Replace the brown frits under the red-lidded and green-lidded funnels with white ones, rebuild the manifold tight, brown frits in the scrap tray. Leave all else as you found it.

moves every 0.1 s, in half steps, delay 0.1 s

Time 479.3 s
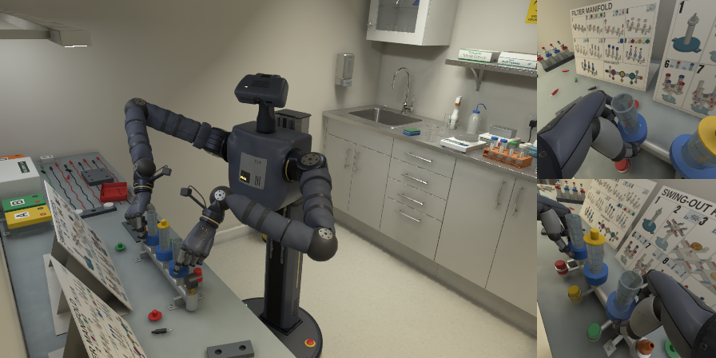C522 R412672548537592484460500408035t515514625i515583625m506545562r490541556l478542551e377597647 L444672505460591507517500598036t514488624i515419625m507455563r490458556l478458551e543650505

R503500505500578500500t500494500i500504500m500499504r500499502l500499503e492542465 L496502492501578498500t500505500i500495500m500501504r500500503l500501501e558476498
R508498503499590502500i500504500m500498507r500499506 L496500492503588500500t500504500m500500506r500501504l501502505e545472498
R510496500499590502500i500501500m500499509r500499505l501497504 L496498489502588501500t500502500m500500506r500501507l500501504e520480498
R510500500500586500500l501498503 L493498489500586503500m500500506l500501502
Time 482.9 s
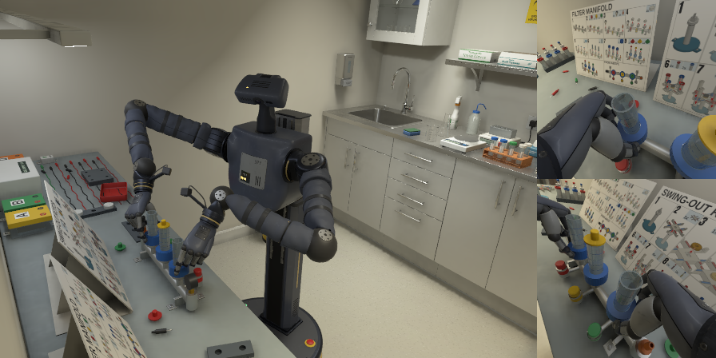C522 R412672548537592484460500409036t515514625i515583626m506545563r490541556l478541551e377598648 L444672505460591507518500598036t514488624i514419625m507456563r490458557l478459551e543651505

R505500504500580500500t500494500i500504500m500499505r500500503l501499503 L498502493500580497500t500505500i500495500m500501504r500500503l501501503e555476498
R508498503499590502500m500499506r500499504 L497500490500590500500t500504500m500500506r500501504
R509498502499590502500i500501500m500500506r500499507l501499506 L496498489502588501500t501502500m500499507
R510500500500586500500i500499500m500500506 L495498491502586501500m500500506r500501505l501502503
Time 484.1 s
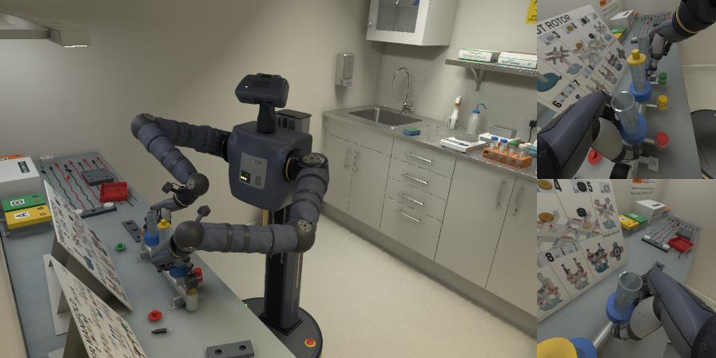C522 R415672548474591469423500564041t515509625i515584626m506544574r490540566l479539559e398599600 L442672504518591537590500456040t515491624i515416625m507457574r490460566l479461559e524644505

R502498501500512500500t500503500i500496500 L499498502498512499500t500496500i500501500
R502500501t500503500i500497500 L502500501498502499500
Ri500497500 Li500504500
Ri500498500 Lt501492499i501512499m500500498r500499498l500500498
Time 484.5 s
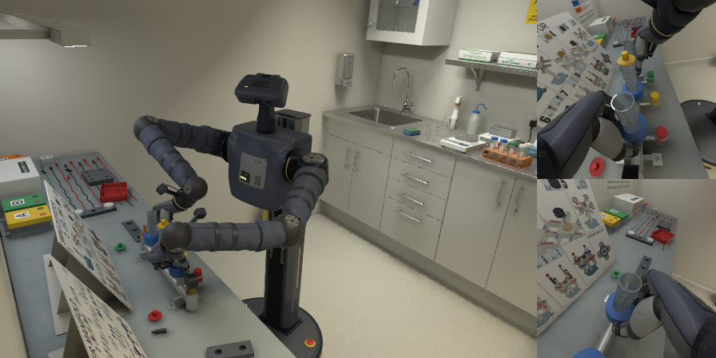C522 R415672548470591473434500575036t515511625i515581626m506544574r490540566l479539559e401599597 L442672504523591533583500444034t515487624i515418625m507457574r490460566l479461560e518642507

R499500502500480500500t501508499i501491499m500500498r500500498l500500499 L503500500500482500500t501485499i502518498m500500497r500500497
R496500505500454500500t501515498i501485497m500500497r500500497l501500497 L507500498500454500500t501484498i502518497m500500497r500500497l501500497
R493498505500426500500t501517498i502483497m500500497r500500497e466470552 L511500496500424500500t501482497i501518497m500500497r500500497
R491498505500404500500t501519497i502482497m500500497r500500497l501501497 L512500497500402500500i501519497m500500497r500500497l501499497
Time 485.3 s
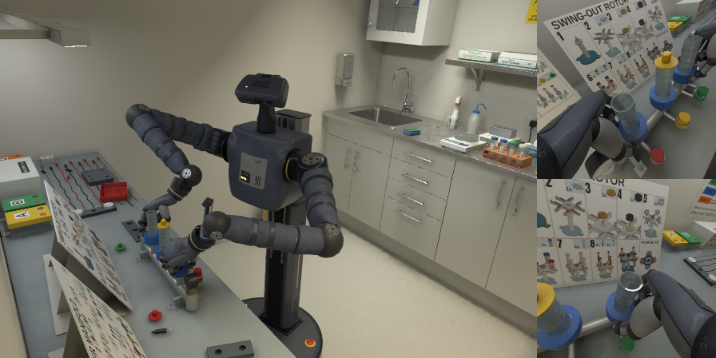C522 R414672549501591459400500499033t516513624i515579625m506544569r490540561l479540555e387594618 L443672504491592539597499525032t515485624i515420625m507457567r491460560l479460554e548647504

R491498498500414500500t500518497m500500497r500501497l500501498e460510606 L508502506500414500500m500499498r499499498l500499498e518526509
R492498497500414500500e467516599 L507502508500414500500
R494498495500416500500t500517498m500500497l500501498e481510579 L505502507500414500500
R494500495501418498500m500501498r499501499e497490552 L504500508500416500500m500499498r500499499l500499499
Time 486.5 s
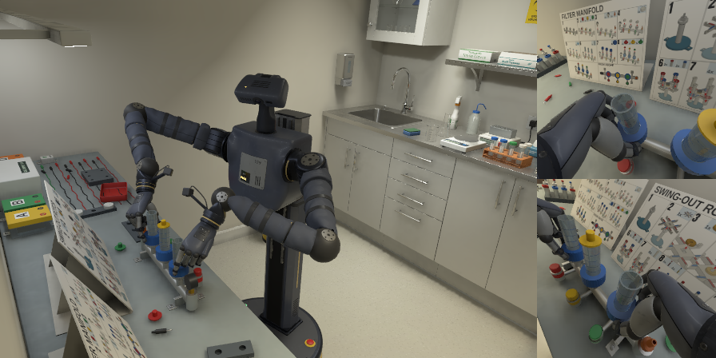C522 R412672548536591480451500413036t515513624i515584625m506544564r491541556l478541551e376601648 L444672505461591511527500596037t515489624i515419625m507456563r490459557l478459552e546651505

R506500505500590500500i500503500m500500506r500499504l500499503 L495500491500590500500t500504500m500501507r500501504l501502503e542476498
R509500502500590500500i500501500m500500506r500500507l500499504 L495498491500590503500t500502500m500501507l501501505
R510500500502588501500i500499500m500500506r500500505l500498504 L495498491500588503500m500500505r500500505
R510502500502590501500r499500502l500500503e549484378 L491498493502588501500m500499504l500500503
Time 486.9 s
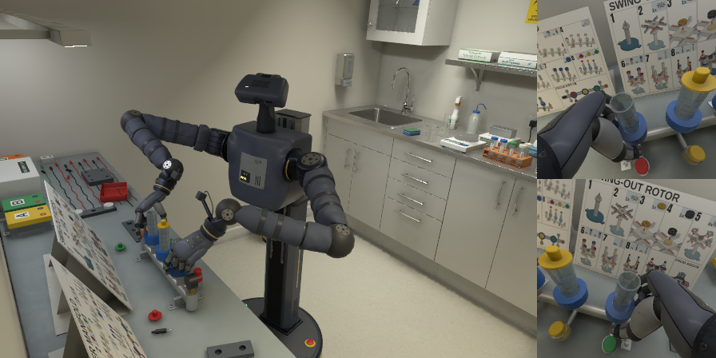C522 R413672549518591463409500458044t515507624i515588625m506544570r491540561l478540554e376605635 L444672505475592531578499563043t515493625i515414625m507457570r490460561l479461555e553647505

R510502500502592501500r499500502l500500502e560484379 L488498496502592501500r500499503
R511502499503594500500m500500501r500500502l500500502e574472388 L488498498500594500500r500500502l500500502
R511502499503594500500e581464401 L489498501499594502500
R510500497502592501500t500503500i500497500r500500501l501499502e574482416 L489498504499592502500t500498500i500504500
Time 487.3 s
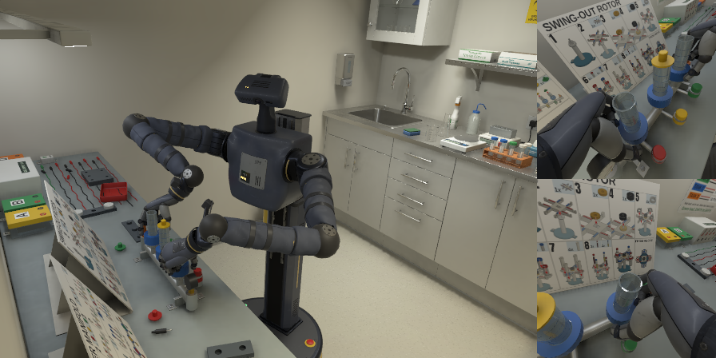C522 R414672548491591460403501524044t515506624i515587625m506544574r490540565l478540558e388601611 L443672504501591541600499500043t515493624i515414625m507456574r490460565l479461559e540647504

R508498496502576501500t500510500i500490500e554498441 L492500504500576500500t500490500i500505500
R507502498503554500500t500504500i501496500l501500500e543490462 L495500503500554500500i500505500
R503500500500528500500i500499500 L499500502500528500500t500497500i500505500
R503498500500510500500t500502500i500496500 L502498501i501502500
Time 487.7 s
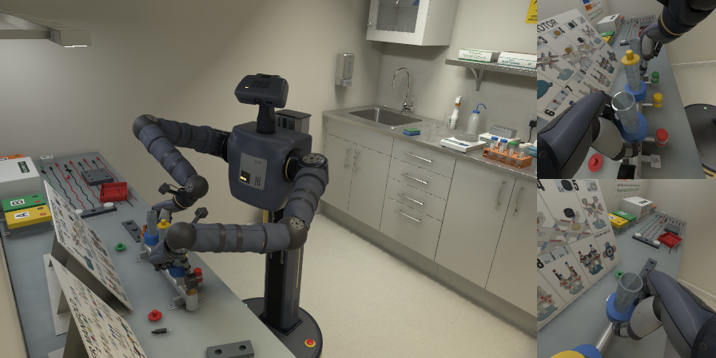C522 R415672548471591472430500572036t515512624i515581626m506543574r490540566l479539560e401598598 L442672504522591535585500447034t515487625i515418625m507456574r490460566l479461559e519643506

Rt501509499i501489499m500500498r500501498l500500498 L502498501498502499500t500494499i501508499m500500499r500500499l500500499
R500500500t501516498i502483497m500500497r500500497l500500497 Lt501487498i502515498m500500497r500500497l501500497
Rt501516498i501483497m500500497r500500497 Lt501484498i502518498
Rt501518498i501482497m500500497r500500497l501501497 Lt501483498i502519498m500500497r500500497l501499497
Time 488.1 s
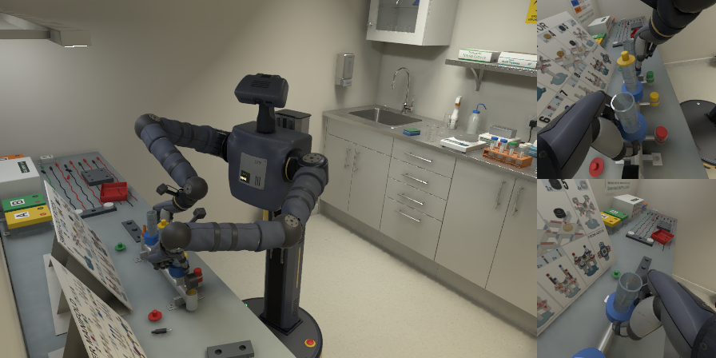C522 R415672548470591473434500575034t515513624i515579625m506544572r490540564l479539558e402598597 L442672504523591533582500443033t515486624i515419625m507456573r490460565l479461558e517642507

Rm500500497r500500497 Lm500500497r500500497
R499500502500488500500m500500497r500500497l501501498 L503500500500488500500i502520497m500500497r500500497l500500498
R498500503500462500500m500500497r500500497l500500498 L505500497500462500500t501483497m500500497r500500497l500500498
R495500506500434500500 L510500497499434502500
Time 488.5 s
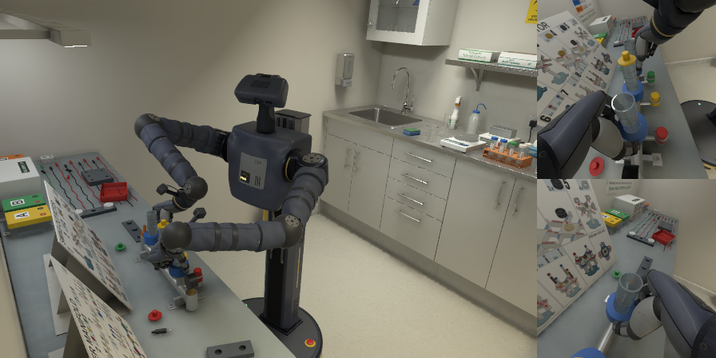C522 R415672548471591472431500573033t515513624i514578625m506544568r490540560l479540554e402597597 L442672504522591534584500446032t515485624i515420625m507456569r490460561l479460555e519643506

R491500505498410499500m500500497r500501497l500500498e454470571 L512500497499408502500i502519497m500500497r500499497l500499498
R489500504500400500500 L514500498500398500500
R490500503500404500500 L512500502502402501500m500500497l500499498
R490500500500410500500m500501498r500501499l500501499 L510500503502410501500m500499498r499499499
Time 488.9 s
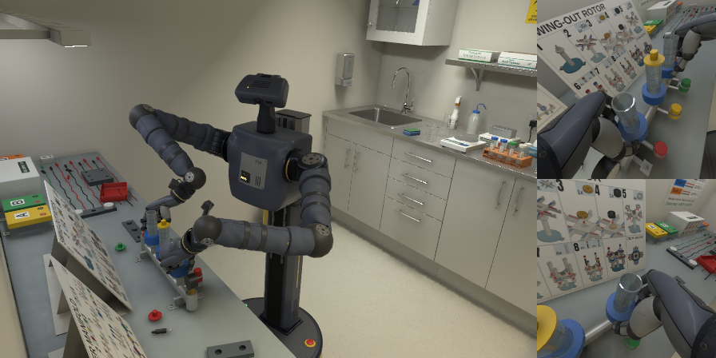C522 R414672548492591460402500520033t515513624i514578625m506544565r490541557l479540552e392592611 L443672504499592540600499504032t514485624i515420625m507456565r490459558l479459552e541647504

R491498498500414500500 L509500505502414501500e556502506
R492500497500416500500e456512603 L508500506500416500500
R492500497500416500500t499518497i503482497r499502499e466512598 L508500506500416500500t502483497m500500499r500498499
R494500495500416500500e477510584 L505500507500416500500
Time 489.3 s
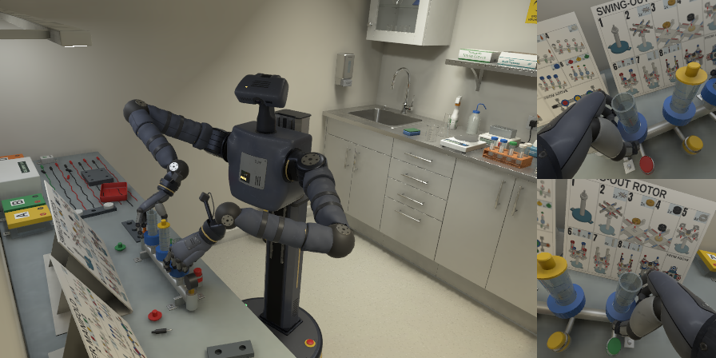C522 R413672548518592464410500457034t516513625i514578625m506545563r490542556l478541551e381593633 L444672504475592531577500564032t514485624i515420625m507455563r490459557l478459551e554647505

R497502495501416498500e492494558 L502500507500416500500
R497500495500428497500e501488531 L503500505499426502500
R497500495498446499500t500514498e500494513 L502500504500442500500t503483498i501517498
R498498496498466499500t500507499i501491499e498508503 L500500503500464500500t502491499i501508499
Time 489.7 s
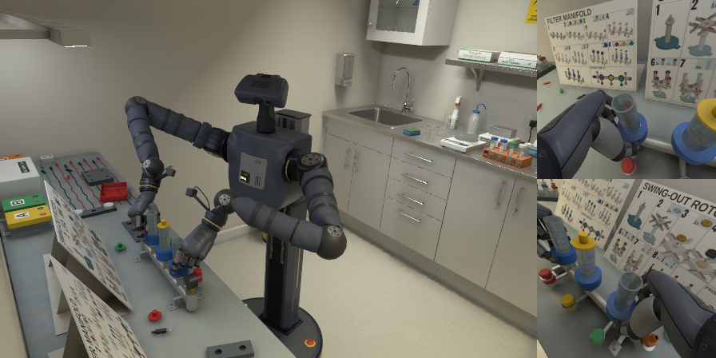C522 R412672548535592480450500413033t515515624i515580625m506545563r490543556l478541551e379593646 L444671505461591511529500596033t514486624i515421625m507455562r490457556l478459551e547649505

R500500497500484500500t501500500i500501500 L500500500500484500500t500499500i500499500
R502500501501508498500t500499500i500502500e489524507 L500500497501508498500t500501500i500498500
R505500504501534498500t500497500i500502500e481546511 L499500494501534498500t500502500i500497500
R503502505500554500500t500496500i500503500e482554501 L498500493500552500500t500503500i500496500
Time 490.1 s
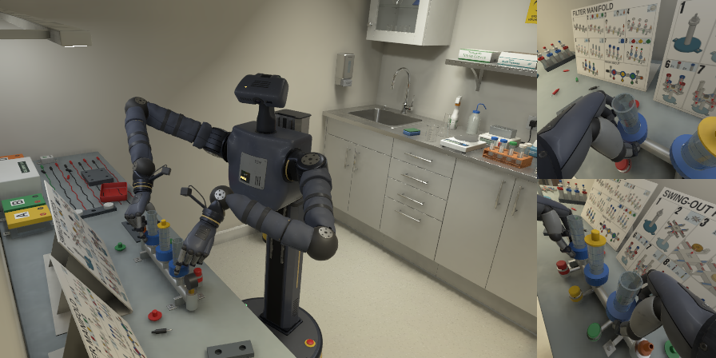C522 R412672548537591484462500408035t515514624i515583625m506545563r490543556l478541551e378595647 L444671505459591506516500599036t514488624i515419625m507455562r490457556l478459551e543650505

R503500505502574501500t500494500i500504500m500499503r500498502l500499502e487548474 L496502492500572500500t500505500i500495500m500501503r500502502l500501502
R506498505500586500500i500504500m500499507r500499504l500499503 L496502492501588498500t500504500i500496500m500501506r500501504l500501503
R509498502497590500500i500501500m500498507r500497504l501497504 L496498489500590500500m500500506r500503505l501503504
R510500500499588502500m500500506r500499505l501499505e530484391 L495496491500586503500m500500506r500501506l501501505
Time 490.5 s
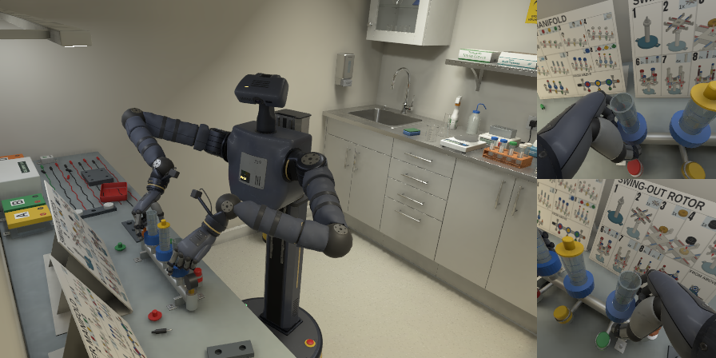C522 R413672549526591469422501438042t515508624i515587625m506544566r490542558l478541553e375605643 L444672505469592525562499579042t514493624i515414625m507456566r490459558l478460553e553647505

R509502502502586501500m500500504r500500504e544480384 L491498493500584503500m500500506
R510500500503586500500m500501503r500500504l500501503e555478385 L488498496500586503500r500499503l500500503
R510502500503588500500r500500502l500500502e563484389 L488498498502590501500t501499500r500500502
R510500497503590500500m500500501r500500502e574474398 L490500500500592500500r500500502l500500502
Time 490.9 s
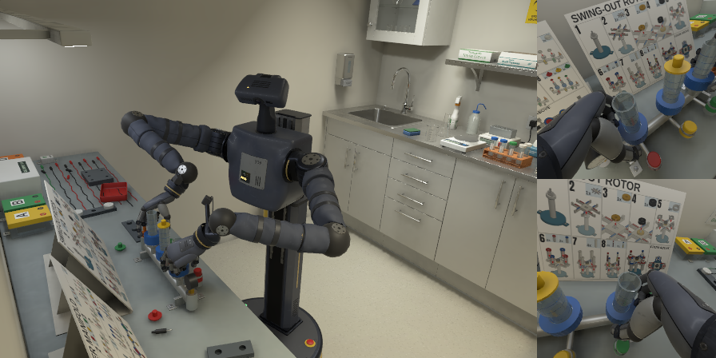C522 R414671549501591459400500498043t515507624i515587625m506543573r490541564l478539558e383602620 L443672504489591539596500527044t514494624i515414625m507456573r490459564l479461558e548646504

R511502496502594501500m500500501r500500502e585464406 L490500503499594502500
R509500495500588500500t500505500i500494500l501500501e571482426 L492498504499586502500t500495500i500505500
R508498496500566500500 L493498502499566502500t500495500
R503498500501542498500t500505500i500494500 L495500503500544500500t500495500i500505500
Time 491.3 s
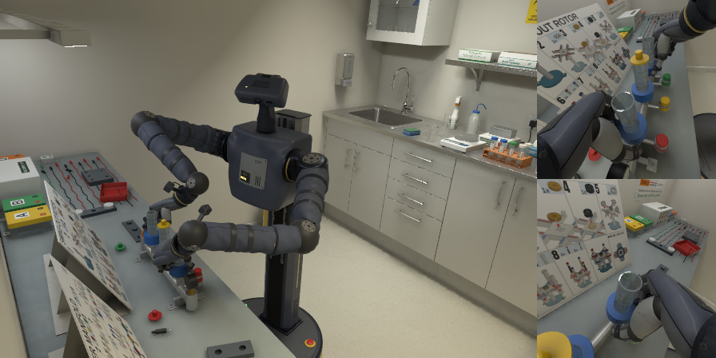C522 R415672548475591467420500560042t515508624i515585625m506543574r490540566l479539559e398597601 L442672504516591538592500461041t515492624i515415625m507456574r490459566l479461560e526644505

R502500501500520500500t500504500i500495500 L498500503t500496500i501500500
R502500501500506500500t500499500i500499500 L502500501498506499500t500496500i500499500
Rt501505500i501495500m500500499r500500499l500500499 Lt500498500i500503500
Rt501512499i501488499m500500497r500500497l500500497 Lt500493499i500511499m500500498r500500498l500500498
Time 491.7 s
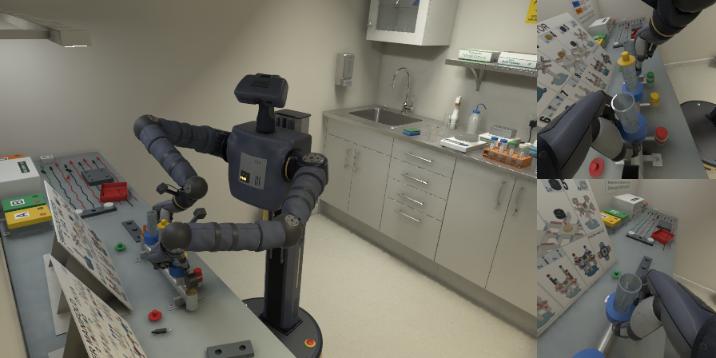C522 R415671548470591473434500575036t515511624i515580625m506544574r490541566l479539560e401599597 L442671504523591534582500443035t515487624i515417625m507456574r490459566l479461560e518642507

R500500500500490500500t501517498i501483497 L500500500500488500500t501487499i502518498m500500497r500500497l501500497
R496500502500464500500m500500497r500500497l501500497 L502500497500464500500t501485498i502518498m500500497r500500497
R495500503500436500500t501519498i502482497m500500497r500500497 L509500495500436500500t501482498i501518498m500500497r500500497l501499497
R492500504500412500500m500500497r500500497l501501498 L511500496500410500500t501481497m500500497r500500497e624518486
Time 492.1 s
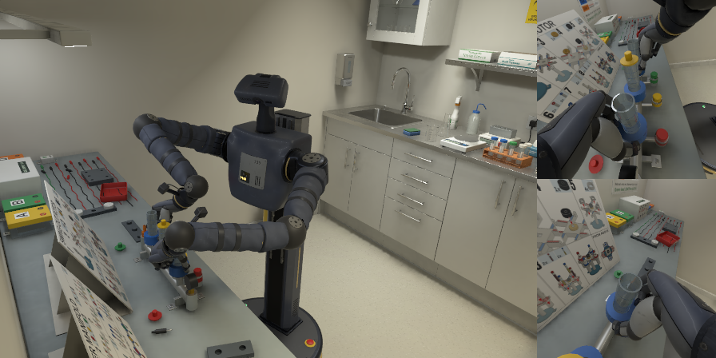C522 R415672548473591470425500567033t515513624i515578625m506544571r490540563l479539557e400598599 L442672504519591536588500453033t515486624i516420625m507456571r490459563l479461557e522643506

R489500504500400500500m500500497r500500497l500500498 L512500497500398500500t501482497m500500497r500500497l500500498
R490500503500404500500t500518497m500500497l500500498 L511500499499404502500m500500497r500500497l500500498
R490500500500412500500m500500497r500501497l500500498 L510500500499412502500
R491500498500416500500e452504602 L509500502502414501500t501483498m500500497r500499497l500499498e556504506
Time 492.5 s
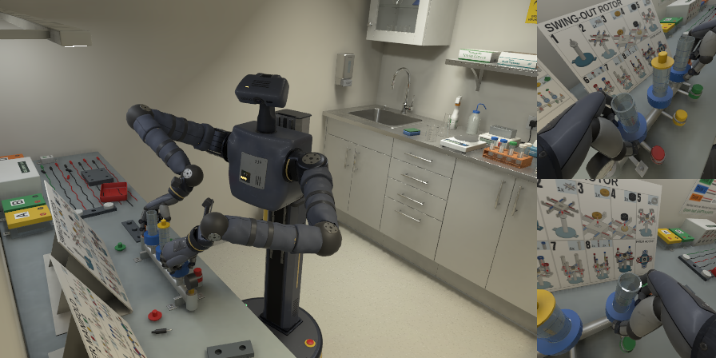C522 R414671549498591459400500505033t516514624i515579625m506544567r490540560l479540554e388594616 L443671504493592539598500519032t515485624i515420626m507456567r490460560l479460554e546645504

R492500497500416500500m500500497r500501498l500501498e457510606 L509502505502414501500e525522510
R491500495500414500500e465514602 L506502505500412500500e502526507
R494500495500416500500m500501498r500501498l500501499e474514587 L506500505500414500500t501482497i502518497m500499498r499499499l500499499
R494502495500418500500e490500561 L503500505500418500500
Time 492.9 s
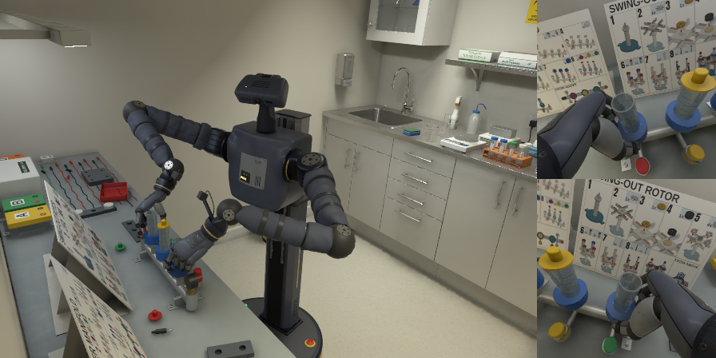C522 R413671548523592467417500445033t515514624i515579625m506544564r490541557l478541552e379596638 L444671505470591527568500574032t515486624i515421626m507456564r490459557l479459552e554648505

R495502493501426498500e500490536 L503500505500426500500
R497500495500442497500t500515498r499501500l500501500e499500517 L502500504500440500500
R498500496498462499500t500508499i501489499r500501500e495512509 L500500503500460500500t501490499i501509499
R500500497500482500500t500501500i500499500r500499500l500499500e492516507 L500500500500480500500t500499500i500501500
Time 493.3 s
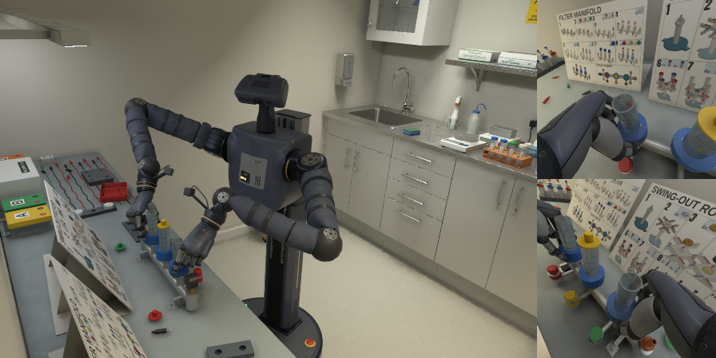C522 R412671548536592483457500410033t515515624i515580625m506545563r490542556l478541551e378595647 L444671505460591508521500598033t515487624i516421626m507455563r490458557l478458552e544651505

R502502501501504498500t500499500i500501500r500499500l500499500e491522505 L500500497498504499500t500501500i500498500
R503502502501532498500t500497500i500502500e486540504 L499500494500530497500t501502500i500497500
R503502505501552498500t500496500i500503500e486546499 L499502494501552498500t500502500i500496500
R503502505500572500500t500493500i500504500m500499502r500500502l501500501e490542477 L498502493501572498500t500504500i500494500m500501502r500500502l500501501
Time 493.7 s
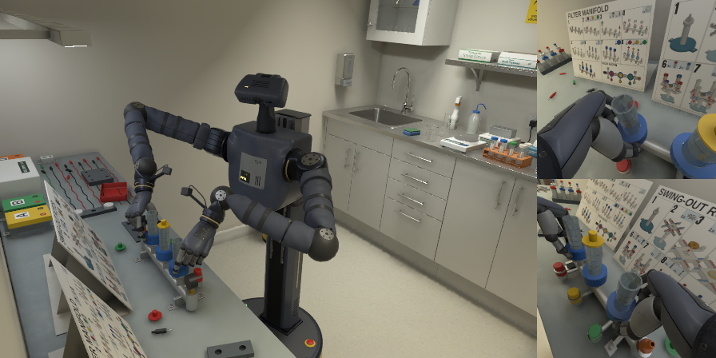C522 R412671548536591482456500410036t515513624i515583625m506545563r490542556l478541551e376601649 L444671505460591509522500598037t515490624i515419626m507455563r490458557l478458552e544651505

R506498505500586500500t500495500i500504500m500499506r500500504l501500503 L496500492500586500500m500501506l500502504e552474498
R509498502500590500500i500501500r500499503l501499503 L495498491500590503500r500501506l500501504
R510498500499588502500m500500506r500499506l501499505 L495496491500588503500m500500506r500501504
R510500500502586501500m500500506l500499504 L493498492502586501500m499500506l501500502
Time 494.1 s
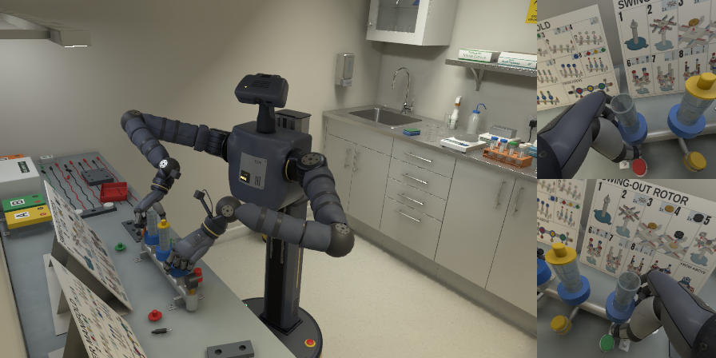C522 R413671549521591465413501450043t516507624i515587625m506544568r490541560l478540554e376605638 L444672505473592529572499569043t515493624i515414626m507456568r490459560l478460555e554646505

R509502502503586500500r500500504l500499504e551484385 L489498494502586501500r500500502
R510502500503588500500r500500502l500500502e561484388 L488498498502588501500t500499500l500500502
R511500499502590501500m500500501r500500502e576464394 L490498500500590503500m500500501r500500502l500500502
R511500496502594501500l501500501e583462405 L489498501499594502500r500500502
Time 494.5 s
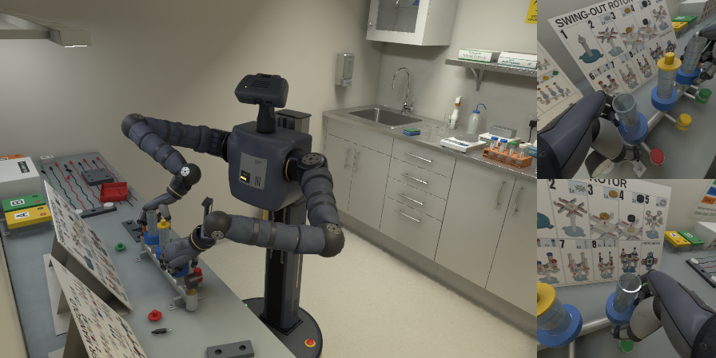C522 R414671548496591459401501512044t516507624i515587625m506543574r490540565l478539559e385603615 L443672504496591541599499512044t515494624i515414626m506456574r490459563l478460557e544646504

R509498495502590501500t500505500i500494500e571482423 L490500503499588502500t500495500i500504500r500501502l501501502
R507500498501570498500e554490448 L492500504500570500500
R503502500501544498500t500505500i500495500 L495498503500546500500t500496500i500505500
R503500500500520500500t500504500i500495500 L498498503497522500500t500496500i500505500
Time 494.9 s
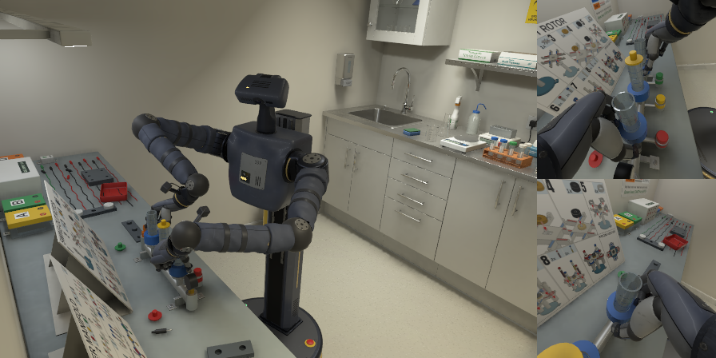C522 R415671548472591470427500568038t516510624i515582625m506543574r490540566l479539560e400598599 L442671504519591536588500452038t515490624i515416626m506456574r490460566l479461560e522643506

R503500500500506500500t500499500i500499500 L502500501i500505500
Rt500506500i500493500m500500499r500500499l500500499 L503500500500500500500t500497500i499500500
Rt500513499i501487499m500500497r500500497l500500497 Lt500497500i500505500l500500499
Rt501517498i502483497 Lt501490499i501513498m500500497r500500497l500500498
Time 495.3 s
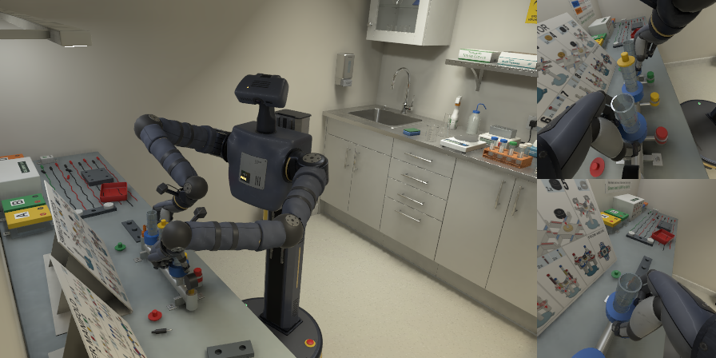C522 R415671548470591473433500575035t515512624i515580625m506543574r490540566l479539559e402598597 L442671504523592533583500444035t515487624i515418626m506456574r490460566l479461560e518642507

R500500500500492500500m500500497r500500497l501500497 L501500498500492500500t501484498i502519497l501500497
R498498503500468500500t501518498i502481497m500500497r500500497 L504500498498468499500m500500497r500500497l501499497
R495498503500440500500m500500497r500500497l501501498e475474539 L508500496498440499500t501483497i502519497m500500497r500500497
R492498504500414500500m500500497r500500497l500500498 L511502496500412500500m500500497r500500497l501499498
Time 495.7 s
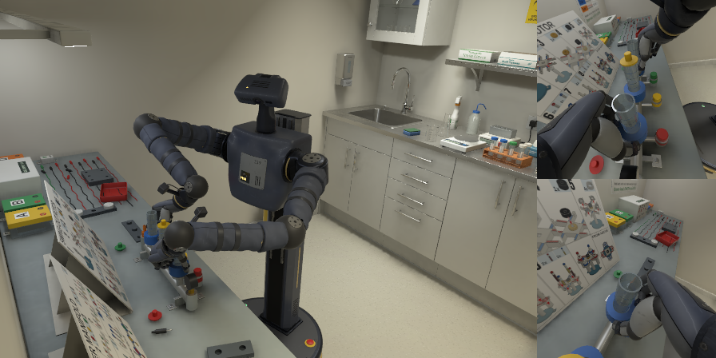C522 R415671548473591470426500567033t515513624i515579625m506544570r490540562l479539556e400597599 L442671504520591535588500452032t515486624i515421625m506456571r490460563l479461557e522643506

R489500504500400500500m500500497r500500497l500500498 L512500497502398501500m500500497r500500497l500500498
R490500503500404500500 L513500500502402501500
R490498500500412500500m500500497r500501498l500501498e447494599 L512500502500410500500t502483498m500500497r500499497l500500498
R491500498500414500500e452502602 L510500503500414500500e559502506
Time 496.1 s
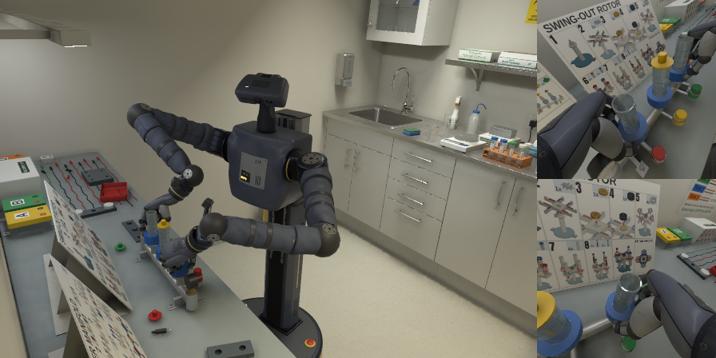C522 R414671549498591460400500507033t515514624i515579625m506544566r491540559l479539553e389593615 L443671504493591540598499518032t515486624i516421625m506456567r490460560l479460554e546646504

R492500497499414502500e454512606 L509502505499416502500m501500497r500499498l500499498e530522511
R492500497500414500500m500501499r499501499l500501499e462518603 L508502506500414500500e504526508
R494500495500414500500e473514589 L505500507500414500500m500499498r500499499l500499499
R495502493500416500500e489500563 L502500507500414500500
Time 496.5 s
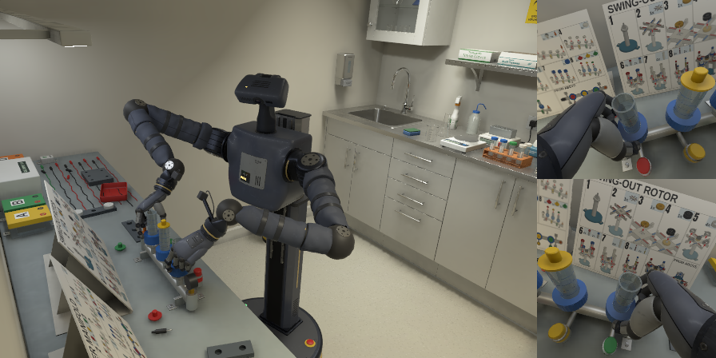C522 R413671548522592466416500446033t516514625i515579625m506544564r490541557l479541552e380594637 L444671504471592528569500572032t515486624i516421625m507456564r490459557l478459552e553649505

R497500495501424498500m500501499r500501499l500501500e500490536 L502500507500424500500
R498500496500440497500e501494518 L502500504500440500500i501517497r500499499l500499499
R501500496498462499500t500509499i501489499e495506509 L500500503500460500500t501490499i501510499
R501500498498482499500t500501500i500498500m500499501r500499500l500499500e495514503 L499500502500478500500t500499500i500501500r500501500l500501500
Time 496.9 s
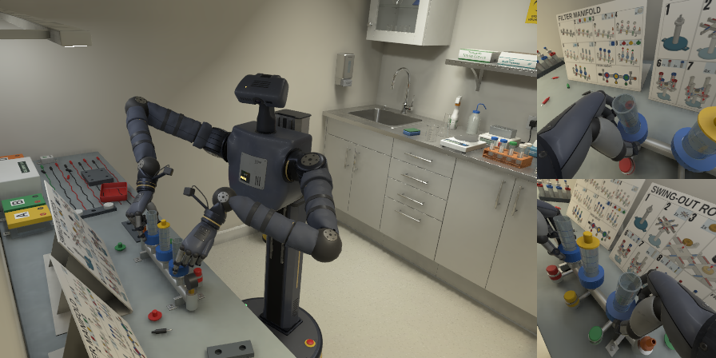C522 R412671548537591483457500410033t516515625i515580626m506545563r490542556l478542551e379594647 L444671505460591509521500598033t515487624i515422625m506455563r490458556l478458551e544652505

R503500500501504498500t500498500i500501500e491522505 L498500499500502500500t500501500i500498500r500501501l500501501
R505502504503528500500t500497500i500502500e484540508 L498502496500530497500t500502500i500497500
R505502504502548501500t500496500i500502500e482544504 L498502493500548497500t501503500i501496500
R503500505500570500500t500493500i500504500m500500502r500500502l501500501e488546480 L498502493501568498500t500505500i500494500m500501502r500500502l501500501
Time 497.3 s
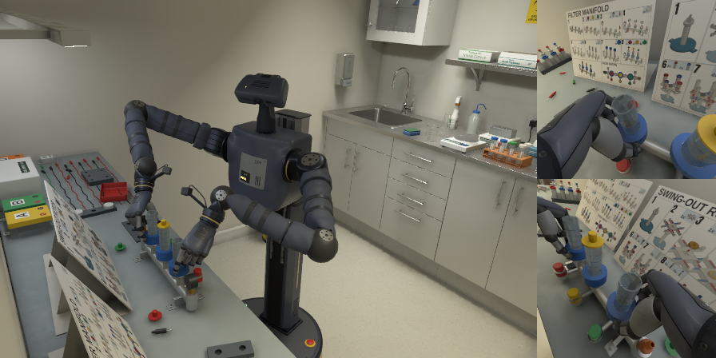C522 R412671548537591483456501410036t516513625i515583626m506544563r490541556l478541551e376599648 L444671505460591509522500598037t515489624i515420625m506455563r490459557l478459552e544651505

R506498505500584500500t500495500i500504500m500499506r500501504l501500503 L498500493502584501500t501503500m500501506r500501504l500500503e557478499
R509498505499590502500i500502500m500500506r500499505l500499503 L497500490502590501500r500501503l500500503
R512500502499590502500m500500506r500499503l500498505 L495498491500590503500m500500506r500501506l500501503
R510500500500588500500t499500500m500500505r500500502 L492498491500588503500m500500506l500500503
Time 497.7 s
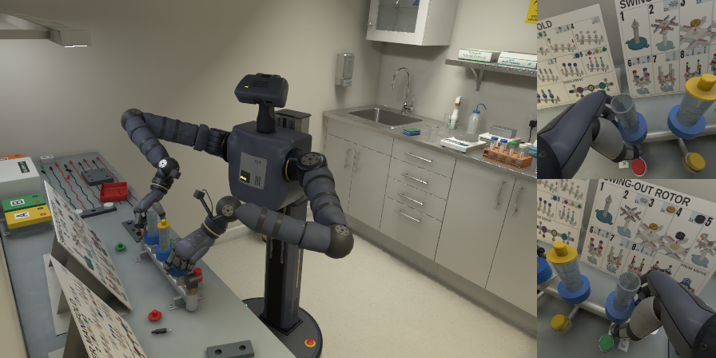C522 R413671549521591465414500449043t516507625i515587626m506544569r490541560l478541554e376604638 L444672505473592529571499570043t515493624i515414625m506456568r490460560l478459554e553648505

R508502499501590498500r500500502l500500503e553482381 L489498494502588501500r500499503
R510502500503592500500m500500502r500500502l501500502 L488498498500592500500r500500502l501501503
R511502499503594502500r500500502e576472392 L489498501499596502500m500500501
R512502497503596500500r500500502l501500501e587460403 L490500503499596502500l501501502
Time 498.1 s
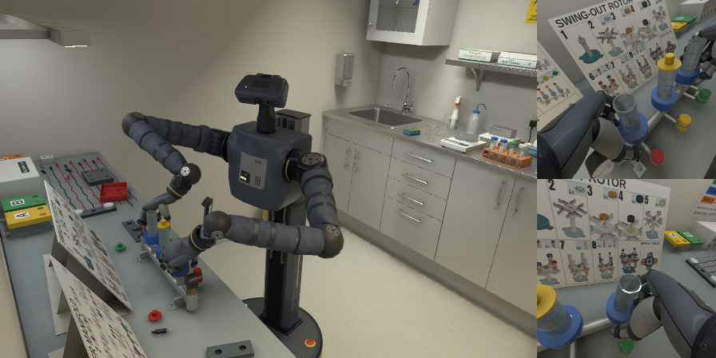C522 R414671548495591459401501513043t515507625i515587626m506544574r490541563l478539558e386602615 L443671504496591541599499511043t516493624i515414625m506456574r490460565l478460558e543647504

R511498496502588501500t500505500i500494500r500500502l500500501e572478425 L490498503499586502500t500494500i500505500
R507498498502568501500t500499500i500499500e544502451 L492498504500566500500t500490500
R503500500501542498500t500505500i500495500m500500499e528502471 L495500503500544500500t500496500i500505500
R500500500500520500500t500503500i500496500m500500501 Lt499497500i500505500
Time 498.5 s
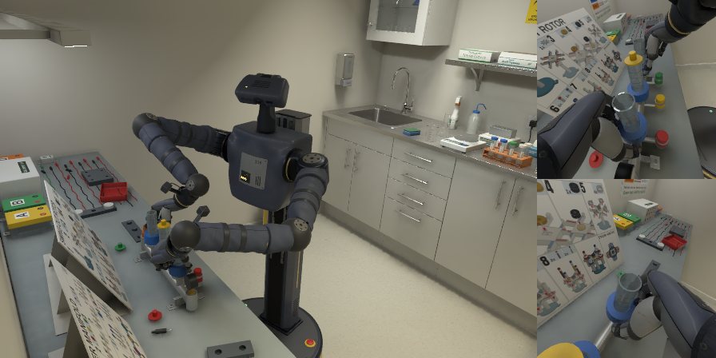C522 R415671548472591470427500569040t515509625i515583626m506544574r490541565l479539559e400598598 L442671504520591536588500452036t516488624i515417625m506456574r491460566l479461560e521643506

Rt500503500m500500501 L502500501498506499500t499499500i500503500
R503500500500500500500t500499500i500499500 L503500500t500491499i501508499m500500498r500499498l500500498
Rt501506499i501493499m500500499r500500499l500500499 Lt501486498i502515498m500500497r500500497
R499500502500490500500t501513499i501486498m500500497r500500497l501500497 L501500498500488500500t501485498i502517498m500500497l501500497
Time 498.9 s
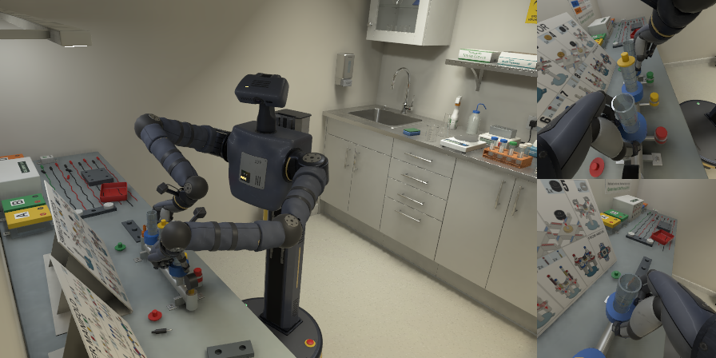C522 R415671548469591473434500575036t515511625i515581626m506544575r490541566l478539559e402598597 L442671504523591534582500443033t515486624i515419625m506456574r490460565l479461559e517642507

R498500503500464500500t501516498i501483497 L505500497500464500500t501483497i502519497m500500497r500500497
R496498505500436500500m500500497r500500497l501501497 L510500497499438502500m500500497r500500497l501499498
R492498504500412500500t501518497i502481497m500500497r500500497 L512500497499412502500m500500497r500500497l500500498
R489500504500400500500m500500497l500500498 L512500497500398500500m500500497r499500497l500500498
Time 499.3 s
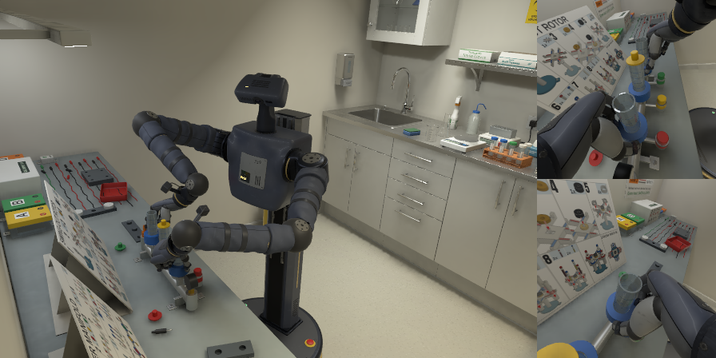C522 R414671548477591466417500556033t515513624i514578625m506544571r490540562l479539556e398595602 L442671504514591538594500465031t515485624i516420625m506456569r491460561l479460556e527645505

R490498503498402499500m500500497r500500497l500500498e443482600 L512500502500400500500
R492498501501410498500t500518498m500500497l500500498 L510500503502408501500m500500497r500499498l500499498
R493500499500414500500m500500497r500501497l500501498 L509500505500412503500
R491500498500414500500 L508500506500414500500m500500497r500499498l500499498
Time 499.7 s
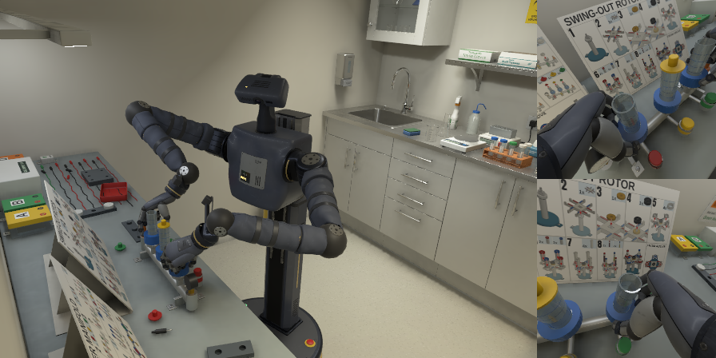C522 R413671548505591460401500488033t515514624i514578625m506544567r490540559l479540554e386592622 L443671504486592538593500536032t515485624i516421625m506456566r490460559l479460553e550647504

R492500497500412500500t500516498i503481497m500500497l500501498e462520603 L508500506500414500500
R494500495500416497500r499501499e478510585 L505500507500414500500
R495500496501420498500e492496558 L502500507502418501500t502482498m500499499r500498499l500499499
R497500495501428498500m500501499r500501499l500501499 L502500504502428501500e443520501
